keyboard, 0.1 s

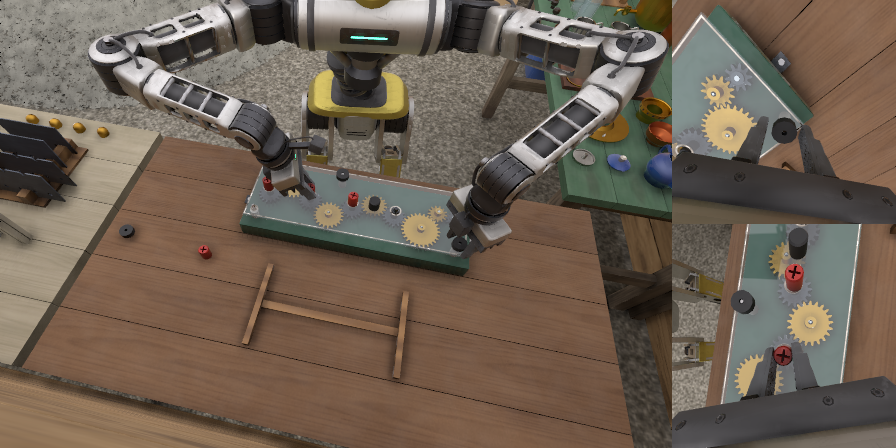R -42 627 462, 41 91 6, 14 0 -99, 20. L 265 633 337, 0 100 0, 41 0 -91, 40. Base. Camera 1559, 2 86 51, 100 -2 0

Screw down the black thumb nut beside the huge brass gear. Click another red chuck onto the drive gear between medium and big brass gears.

R> x20
